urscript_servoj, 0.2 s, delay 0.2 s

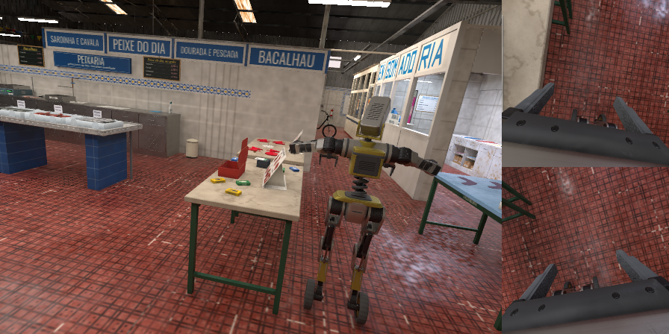R joints 60 55 -59 128 62 -96 64, 411 -207 212, 34 0 -94, 0 -100 0, 110. L joints 61 55 -60 128 62 -96 65, 411 204 213, 34 0 -94, 0 -100 1, 110. Torso joints 447. Base. Camera -1836 281 711, 94 23 -26, 26 -96 10
servoj([1.0478, 0.9659, -1.0257, 2.2427, 1.0785, -1.6792, 1.1124]) # right
rq_move(0) # right
servoj([1.0614, 0.9587, -1.0387, 2.2414, 1.0833, -1.6785, 1.1271]) # left
rq_move(0) # left
set_torso([0.447])
set_base([0.000, 0.000, 0.0000])

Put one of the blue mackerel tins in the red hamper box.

servoj([1.0611, 0.9595, -1.0386, 2.2420, 1.0834, -1.6781, 1.1271]) # left
set_base([0.125, 0.001, 0.0264])
